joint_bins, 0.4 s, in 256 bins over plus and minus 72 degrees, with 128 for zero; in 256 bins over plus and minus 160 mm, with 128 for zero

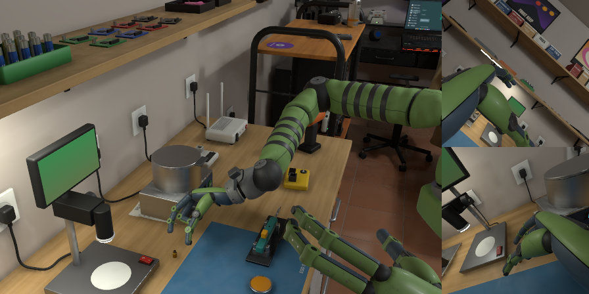R joints 72 75 67 113 16 -59 -23, 725 -406 891, 74 34 -59, 40 -92 -4, 32, tips 16 8 146, 15 74 144, 6 34 79. L joints 12 35 8 105 -76 -68 97, 668 75 1227, -5 -100 -1, -92 5 -40, 118, tips 15 27 141, 23 -110 144, 6 -110 144. Torso joints 517. Camera 959 389 1535, -35 -82 -45, -92 39 0

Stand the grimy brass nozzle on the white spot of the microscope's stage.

133 135 124 128 114 129 132 68 128 128 128 128 128 128 128 128 128 128 128 128 128 128 128 128 255 128 128 128 128 128 128 128 128 128 128
